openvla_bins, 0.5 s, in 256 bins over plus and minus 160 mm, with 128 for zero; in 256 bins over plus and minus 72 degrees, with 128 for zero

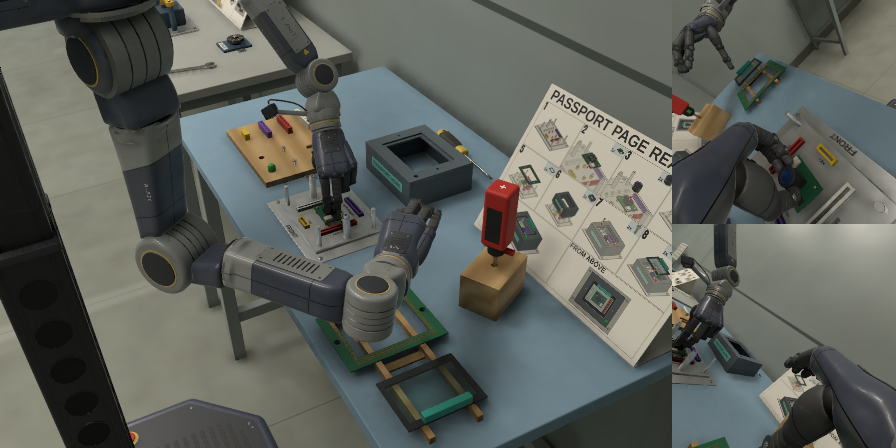R 108 37 1122, 27 21 94, 21 -96 16, 96, tips 15 -12 123, 21 106 124, 4 106 125, -13 107 122, -28 104 102. L -14 -46 1415, 6 81 59, -23 -56 79, 25, tips 15 -25 124, 23 -66 125, 6 -64 124, -10 -41 58, -22 -41 53. Base. Camera 845, -6 -81 -59

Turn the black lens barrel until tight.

128 128 128 128 128 128 255 128 128 128 128 128 128 128 128 128 128 128 128 128 128 128 128 128 128 128 128 128 92 128 131 128 128 126 129 128 124 129 128 129 133 128 130 132 128 128 128
